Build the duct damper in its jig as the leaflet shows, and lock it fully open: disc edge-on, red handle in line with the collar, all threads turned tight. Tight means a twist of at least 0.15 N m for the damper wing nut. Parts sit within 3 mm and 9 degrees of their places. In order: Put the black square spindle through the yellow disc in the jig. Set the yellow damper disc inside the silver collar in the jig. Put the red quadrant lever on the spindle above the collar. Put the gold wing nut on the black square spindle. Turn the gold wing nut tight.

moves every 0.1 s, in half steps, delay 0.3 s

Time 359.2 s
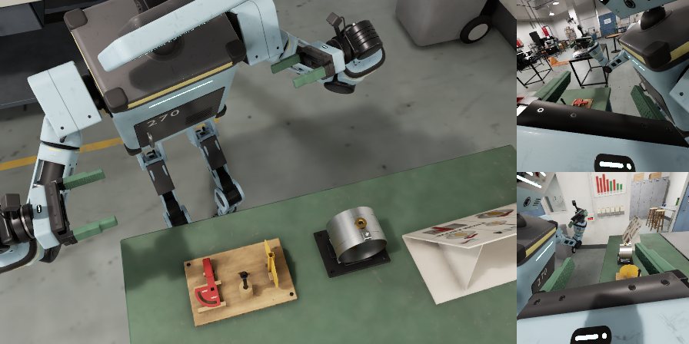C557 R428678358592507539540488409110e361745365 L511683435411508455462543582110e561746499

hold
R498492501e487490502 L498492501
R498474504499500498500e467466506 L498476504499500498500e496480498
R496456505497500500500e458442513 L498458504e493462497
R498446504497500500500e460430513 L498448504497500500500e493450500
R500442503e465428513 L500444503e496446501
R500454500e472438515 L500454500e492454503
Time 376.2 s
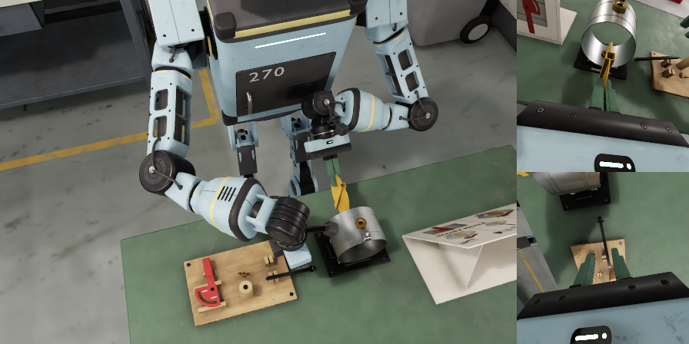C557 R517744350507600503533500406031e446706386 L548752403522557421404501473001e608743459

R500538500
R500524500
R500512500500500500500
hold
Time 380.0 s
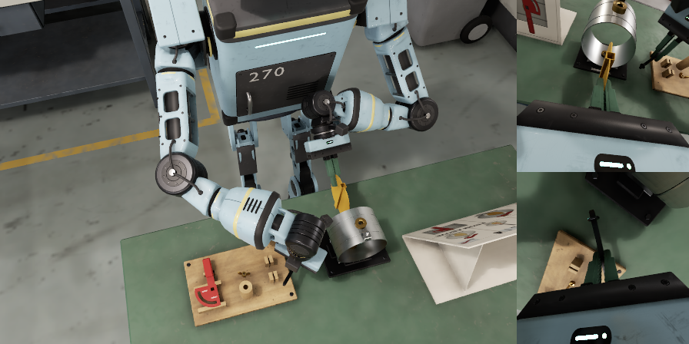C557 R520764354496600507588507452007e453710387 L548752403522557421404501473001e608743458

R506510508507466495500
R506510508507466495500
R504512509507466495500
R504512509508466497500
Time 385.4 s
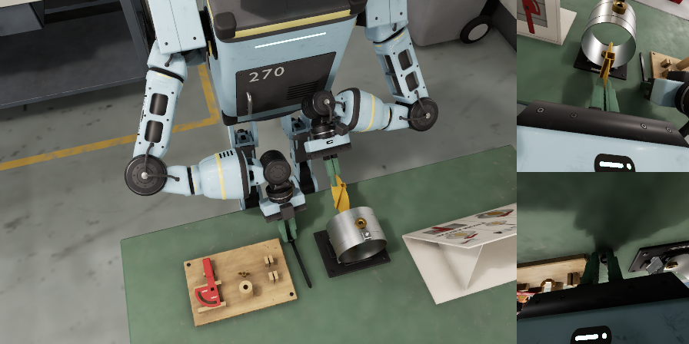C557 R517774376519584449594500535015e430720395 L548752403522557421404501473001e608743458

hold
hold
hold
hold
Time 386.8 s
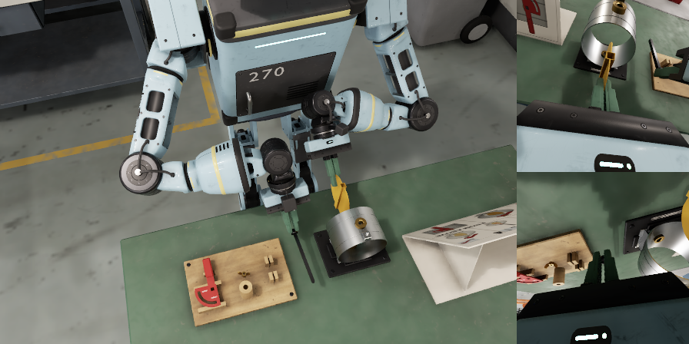C557 R519756375521587455596491527007e430715392 L548752403522557421404501473001e608743458

R515442490524522485500
R514440488526522484500
R513442491526520484500
R513444491524520485500
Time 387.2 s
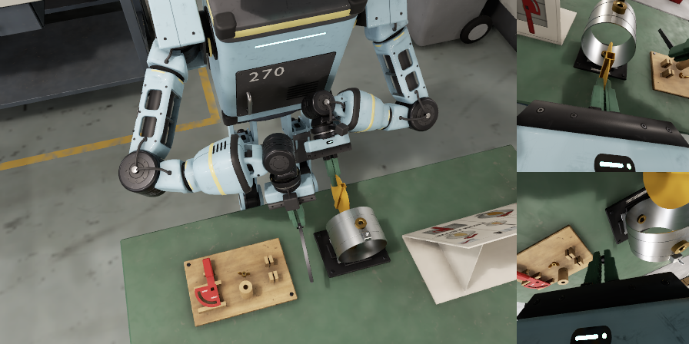C557 R522743373525592469597476508007e432711390 L548752403522557421404501473001e608743458

R515444490524522485500
R516446491527522486500
R516448491527522486500
R516450491525522487500
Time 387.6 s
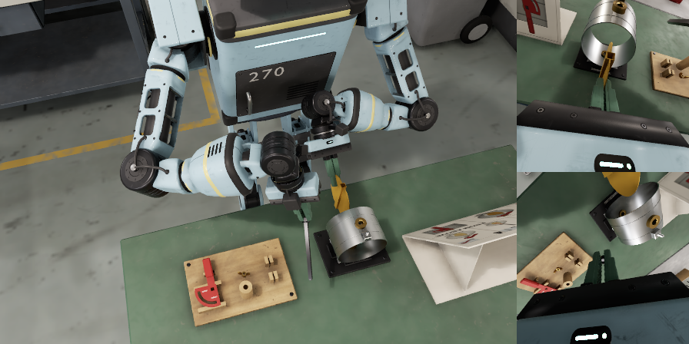C557 R525730371532593482593466487007e435707387 L548752403522557421404501473001e608743458

R513452491525522487500
R514452492526522484500
R514454492526520484500
R514456492525520487500
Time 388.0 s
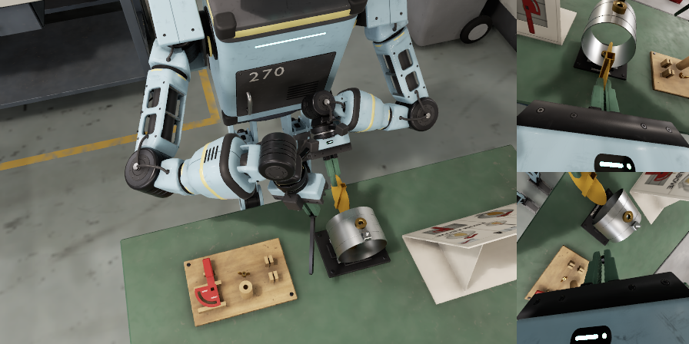C557 R528719369539592496585462464007e439704386 L548752403522557421404501473001e608743458

R514456492525522487500
R514460495525522487500e516502498
R513464494525522487500
R513466494527522486500
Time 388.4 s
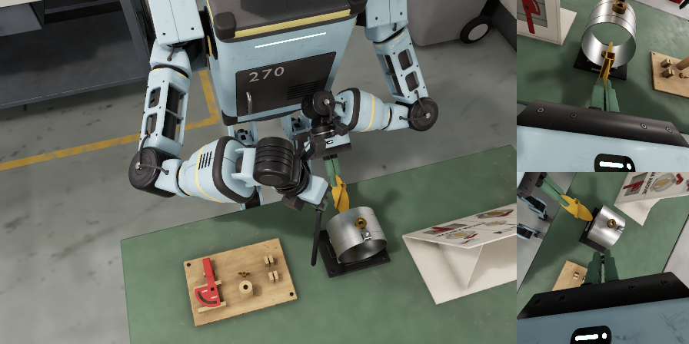C557 R531709367549587506574463444007e441702385 L548752403522557421404501473001e608743458

R514466495527522486500
R514470495526520489500
R514474495525522487500
R514476495527522486500
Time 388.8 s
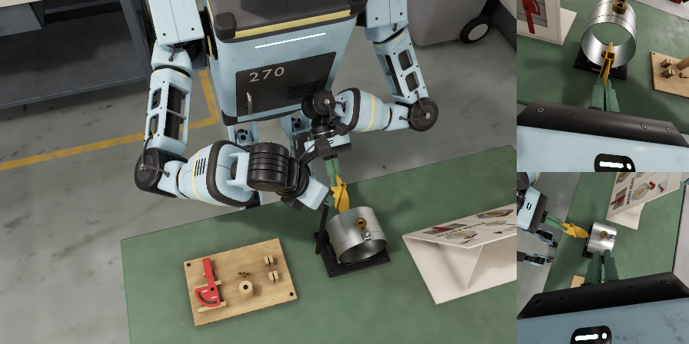C557 R534701366559580514559469426007e444702385 L548752403522557421404501473001e608743458

R512480496528522488500
R513482498526520489500
R513488498525520487500
R518494502525520487500
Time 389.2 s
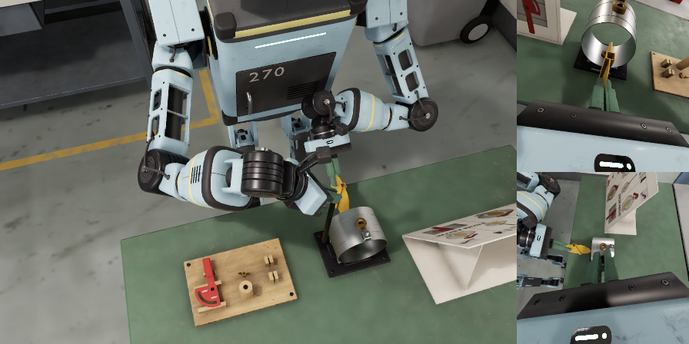C557 R537695365569570519544481412007e445704385 L548752403522557421404501473001e608743458

R549506510519516492500
R578520520511510495500
R578522520
R558516516502502499500
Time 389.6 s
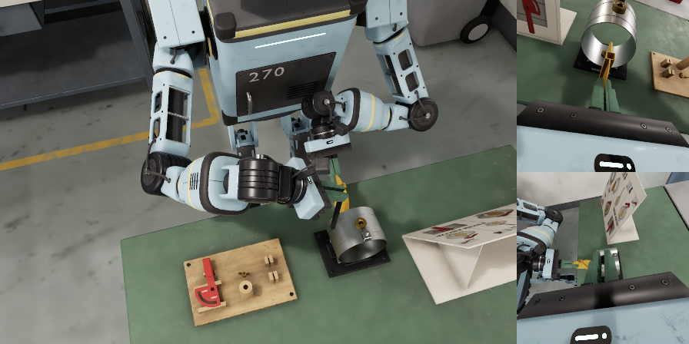C557 R541693365578559521529496404007e446707386 L548752403522557421404501473001e608743458

R530508508
R512506504
hold
R503500500
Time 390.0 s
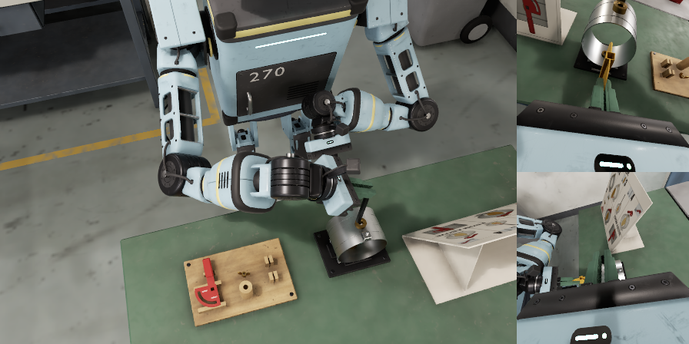C557 R556697370579558521526499403007e455710387 L548752403522557421404501473001e608743458

hold
hold
L504500488
L508500473498502501500
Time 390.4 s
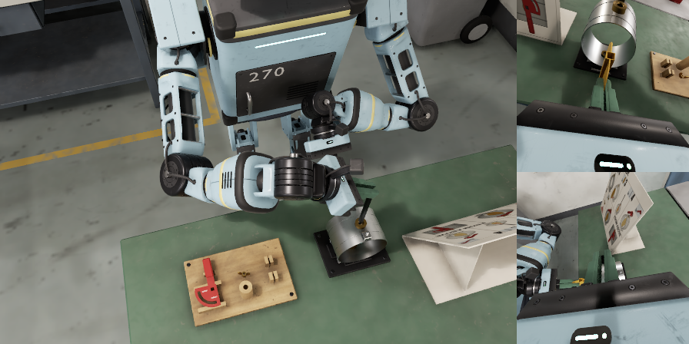C557 R557698370579557521526499403007e456710387 L548752403522557421404501473001e608743458

L512500457
L513500449501502502500
L514500444
L515500445
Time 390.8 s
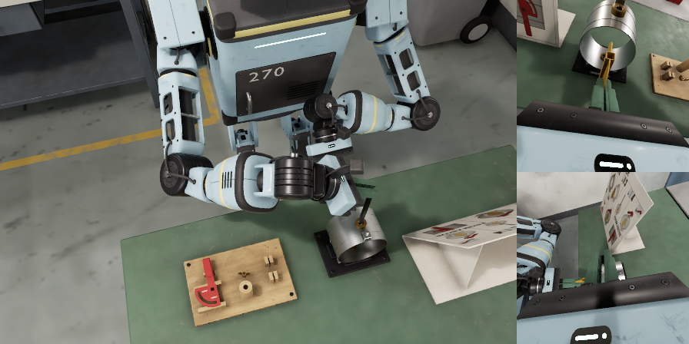C557 R557697370579557521526499403007e456710387 L549752399521557421403500474001e609742458

L512500455498502501500
L509498461
L508498467
L508498467
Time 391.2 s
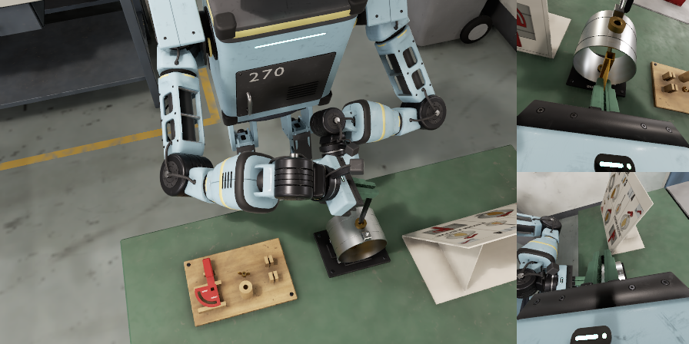C557 R557697370579558521526499403007e456710387 L552752387521558421403500475001e612739455

L506498467
L507498468
L505498477
L504498488
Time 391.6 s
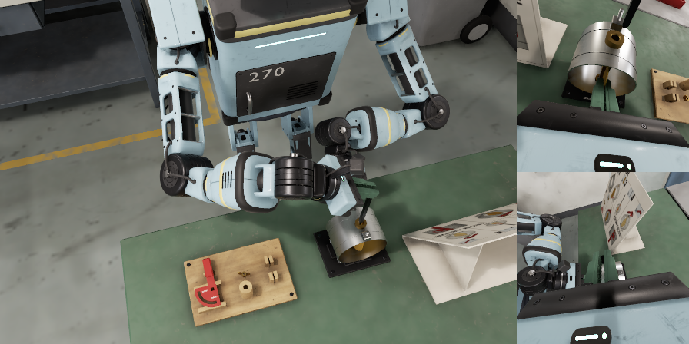C557 R557697370579558521526499403007e456710387 L554752380520558421403499475001e613737453

L501500494
hold
hold
hold
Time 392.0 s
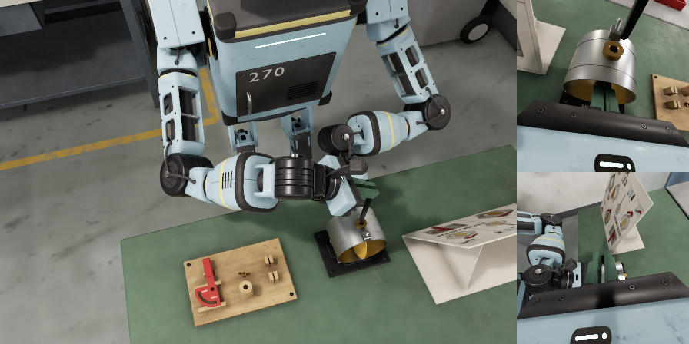C557 R557697370579558521526499403007e456710387 L555752375520558421403499475001e613736451

R505506504
R507512507 L501500502
R506520505 L501502502
R502524503 L498502501499500498500
R500528500
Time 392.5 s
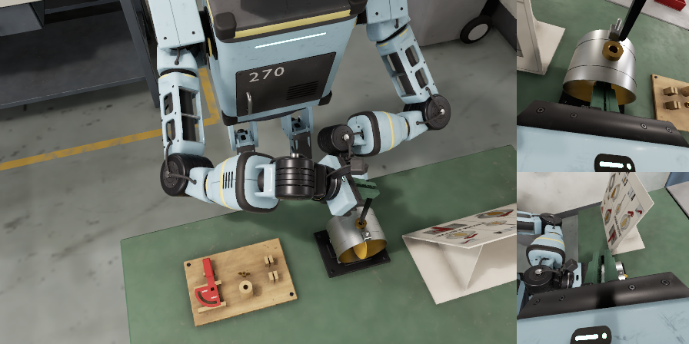C557 R558698370579557521526499403007e456710387 L555752375520558421403499475001e613736451

R499526498
R500532500
R500536500e499524513
R500548500
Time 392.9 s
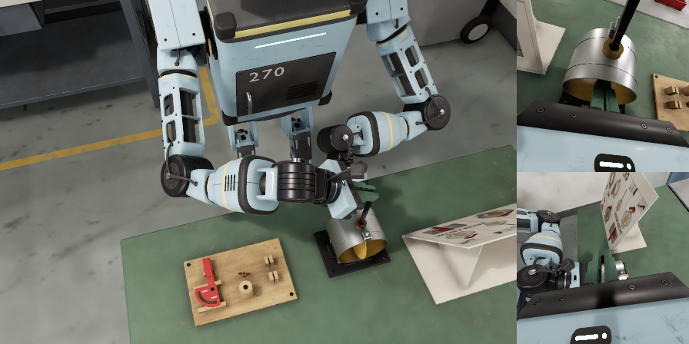C557 R558704371579557521526499403007e456713389 L555753375520558421403500475001e612736451

R500560500
R498568501
R498568501501500502500
R500564500
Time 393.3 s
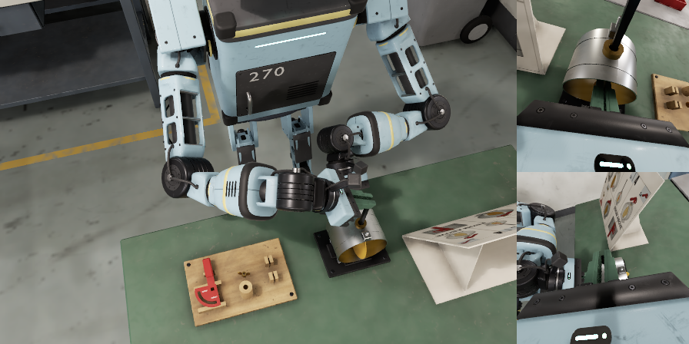C557 R559713371579558521526499403007e455718391 L555753375520558421403500475001e612736451

R500558500
R498542501
R498528501
R498524501
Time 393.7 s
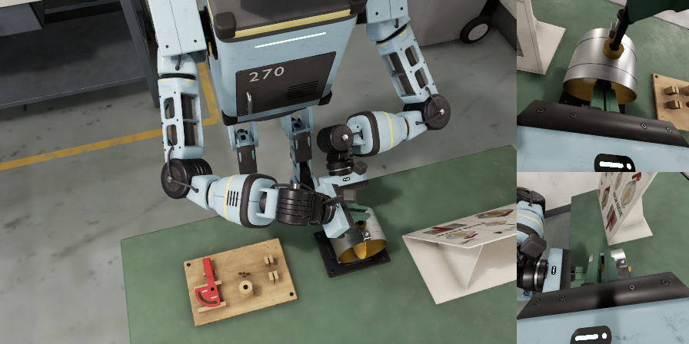C557 R559727371579558521526499403007e453724395 L555753375520558421403500475001e612736451

R498522501 L500500500500500500500
hold
R498510501
hold
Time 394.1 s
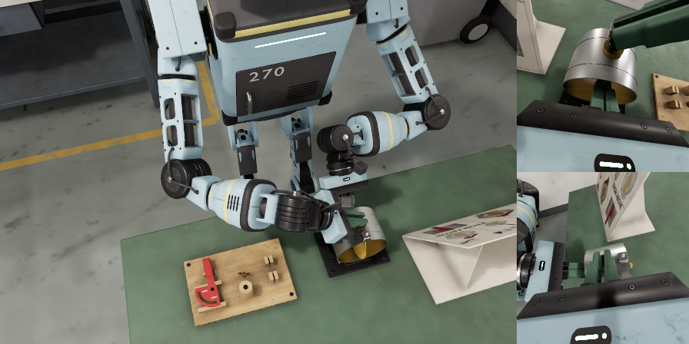C557 R559733371579557521526499403007e452728397 L555753376520558421403500475001e612736451

hold
R498508501500500503515 L500500497498502501521
hold
hold
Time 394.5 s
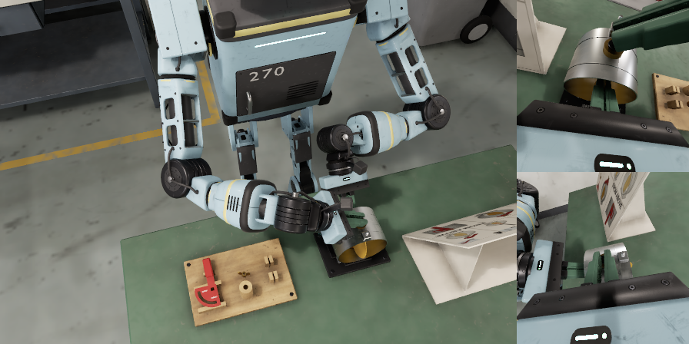C557 R559734371580557521526499403007e452728398 L555753376521558421403501475001e612736451

hold
R496492498 L497498510
R488476496500500500500 L494496526
R486468515504500502500 L491492546502500499500
